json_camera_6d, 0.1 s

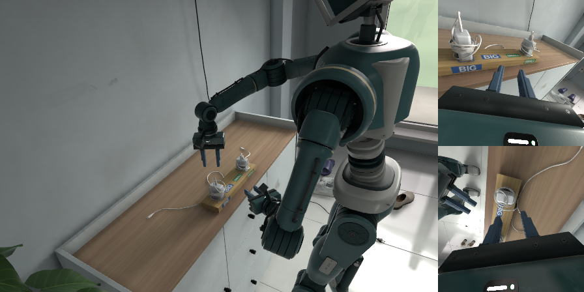R -28 63 1171, 8 86 51, -99 2 12, 40. L 125 173 1202, -41 -28 87, 90 -29 33, 30. Base. Camera 809, -8 -86 -50
{"right": {"position": [-0.028, 0.063, 1.171], "rotation": [-0.092, 0.512, -0.854, -0.992, 0.023, 0.121], "gripper": 0.040}, "left": {"position": [0.125, 0.173, 1.202], "rotation": [-0.165, -0.915, -0.369, 0.897, -0.295, 0.330], "gripper": 0.030}, "base": [0.000, 0.000, 0.000]}

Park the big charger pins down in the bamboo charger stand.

{"right": {"position": [-0.034, 0.065, 1.193], "rotation": [0.303, 0.463, -0.833, -0.950, 0.220, -0.223], "gripper": 0.019}, "left": {"position": [0.125, 0.172, 1.202], "rotation": [-0.165, -0.915, -0.369, 0.897, -0.295, 0.330], "gripper": 0.030}, "base": [0.000, 0.000, 0.000]}
